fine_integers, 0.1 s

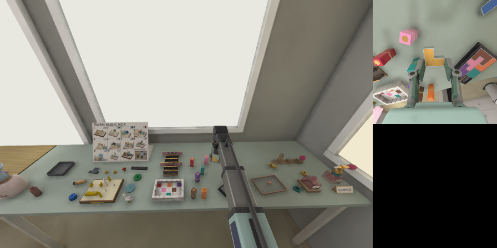R 625 389 111, 0 0 -100, 25 -97 0, 43. Base. Camera 30 220 740, 71 48 -51, 56 -83 0
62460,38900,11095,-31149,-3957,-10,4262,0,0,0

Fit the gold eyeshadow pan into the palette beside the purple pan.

60060,36442,7240,-31344,-1910,0,3781,-5,17,2
